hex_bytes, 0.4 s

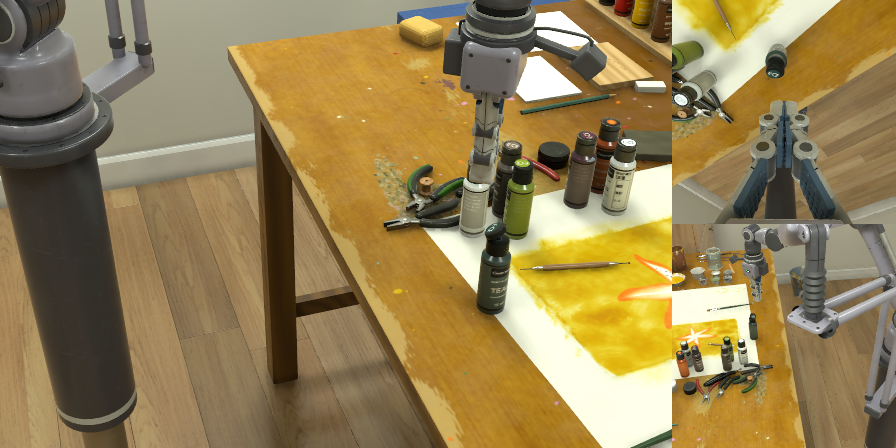R 151 504 812, 0 100 0, -32 0 -95, 0. Camera 695, 0 58 81, 100 0 0

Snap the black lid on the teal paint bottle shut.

9057688EC7FB7F67CBFF3
